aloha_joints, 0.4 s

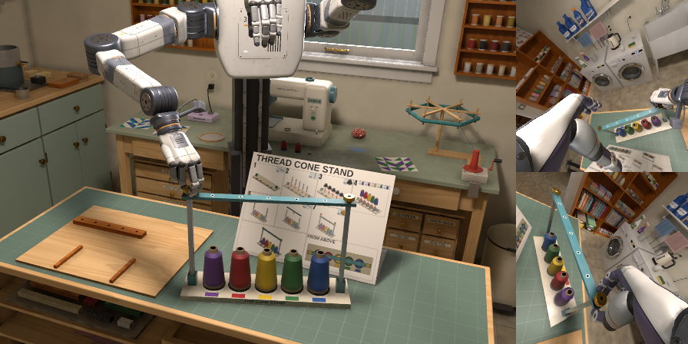R joints 74 52 -86 83 76 -43 8, 652 -270 292, 0 0 -100, 90 45 0, 31, tips 15 24 124, 24 70 125, 6 70 125, -10 40 66, -22 39 59. L joints 111 2 -77 78 71 -98 73, 557 -96 635, 0 0 -100, -100 0 0, 96, tips 15 12 123, 21 -106 124, 4 -106 125, -13 -107 122, -28 -104 102. Torso joints 927. Base. Camera 1805 -304 840, -90 16 -40, 17 99 2
[1.933, 0.034, -1.349, 1.360, 1.247, -1.710, 1.273, 1.00, 0.015, 0.012, 0.123, 0.021, -0.106, 0.124, 0.004, -0.106, 0.125, -0.013, -0.107, 0.122, -0.028, -0.104, 0.102, 1.291, 0.901, -1.507, 1.450, 1.333, -0.755, 0.137, 0.32, 0.015, 0.024, 0.124, 0.024, 0.070, 0.125, 0.006, 0.070, 0.125, -0.010, 0.040, 0.066, -0.022, 0.039, 0.059, 0.927, 0.000, 0.000, 0.000]

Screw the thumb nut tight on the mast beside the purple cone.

[1.933, 0.035, -1.349, 1.361, 1.248, -1.710, 1.273, 1.00, 0.015, 0.012, 0.123, 0.021, -0.106, 0.124, 0.004, -0.106, 0.125, -0.013, -0.107, 0.122, -0.028, -0.104, 0.102, 1.239, 0.830, -1.378, 1.217, 1.802, -0.919, -0.747, 0.29, 0.015, 0.026, 0.124, 0.024, 0.067, 0.125, 0.006, 0.068, 0.125, -0.010, 0.040, 0.066, -0.021, 0.039, 0.059, 0.927, 0.000, 0.000, 0.000]
